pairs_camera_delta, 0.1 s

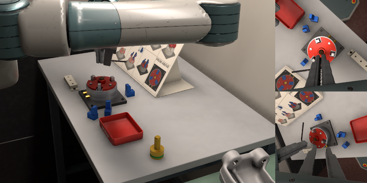R -100 -114 1265, -16 49 86, -12 85 -51, 27. L -140 -120 1408, 2 92 38, -97 -8 25, 4. Base. Camera 735, 1 -88 -48

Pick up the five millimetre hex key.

R: position x=-10 y=-45 z=+20 rotation rx=+16.0 ry=-11.5 rz=-6.5 | L: position x=+6 y=-5 z=-9 rotation rx=-3.2 ry=+25.5 rz=+8.5 grip=-4 | base forward=+0 left=+0 turn_left=+0.0
